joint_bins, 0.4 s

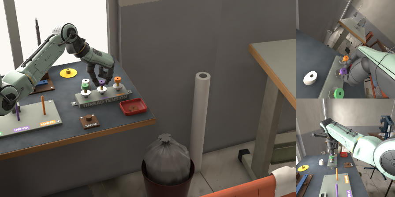R joints 25 15 93 -26 -80 44, 573 -309 862, 1 0 -100, 33 -94 1, 7, tips 14 37 148, 21 72 149, 8 54 76, -14 51 67. Torso joints 692. Camera -968 -652 1916, 81 9 -58, 12 -99 1

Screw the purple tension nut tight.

127 129 127 125 126 133 0 130 128 128 128 128 128 128 128 128 128 128 128 128
